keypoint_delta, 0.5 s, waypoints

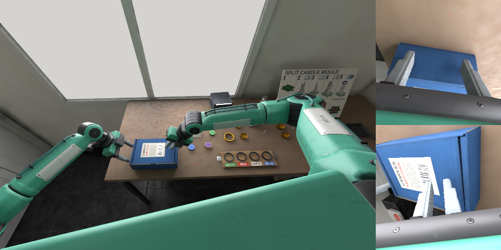R -87 613 347, -53 85 -2, 85 53 2, 16. L -290 660 337, 45 89 1, -3 0 100, 72. Base. Head -12 52. Camera 708, 0 79 61, 100 0 0

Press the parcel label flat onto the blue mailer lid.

R478508499 L500500500 B500500500 E500500
